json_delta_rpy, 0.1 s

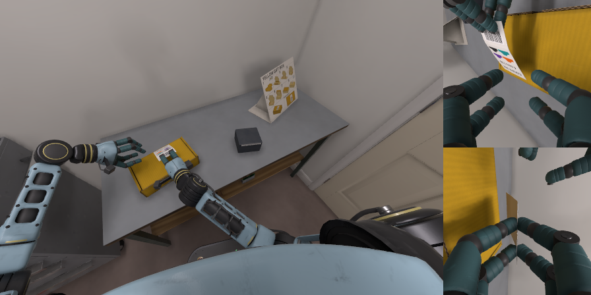R 490 128 157, 86 43 -28, 25 13 96, 0, tips 19 -5 130, 19 6 130, -19 5 131, -19 -6 130. L 518 237 174, 34 -66 -67, -30 60 -75, 30, tips 18 23 131, 19 -23 131, -19 -23 131, -19 23 131. Base. Head -12 53. Camera 125 -14 654, 59 -13 -80, -21 -98 0

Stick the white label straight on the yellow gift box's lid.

{"right": {"position": {"x": 3.0, "y": 1.9, "z": -13.0}, "rotation": {"roll": -0.7, "pitch": 1.7, "yaw": 0.4}}}
